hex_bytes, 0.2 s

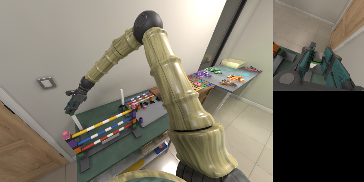R -455 463 437, -57 71 -42, -60 0 80, 26. Base. Camera 744, 0 57 82, 100 0 0

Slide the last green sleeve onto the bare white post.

68D805972800800800D1E800800800
